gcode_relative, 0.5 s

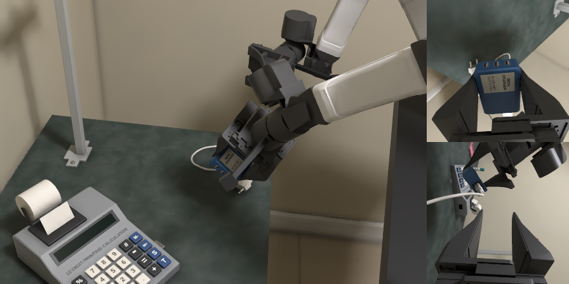R 428 -109 199, 26 97 1, 0 -1 100, 45. L 462 72 132, 51 -40 -76, 81 -8 58, 62. Camera 289 794 746, 22 -77 -60, -95 -31 5

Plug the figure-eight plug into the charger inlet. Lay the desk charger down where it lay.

T2 G91 G1 X-7.3 Y20.8 Z-25.1 A8.0 B14.6 C13.3 S51.6
